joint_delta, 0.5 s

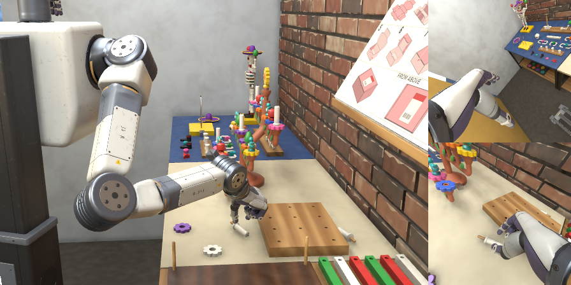R joints -48 5 44 126 47 -49 16, 235 -451 50, 27 28 -92, 72 -70 -1, 14, tips 15 26 124, 15 66 125, 6 43 74, -10 40 66, -22 39 60. L joints 120 54 -78 92 86 -97 37, 548 300 587, 0 0 -100, -100 0 0, 96, tips 15 12 123, 21 -106 124, 4 -106 125, -13 -107 122, -28 -104 102. Torso joints 760. Base. Camera -920 -696 601, 93 26 -28, 27 -96 -1

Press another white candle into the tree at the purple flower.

R509496485477493518487501t500500500i500501500m500500500r500500501l500500499 B500500500
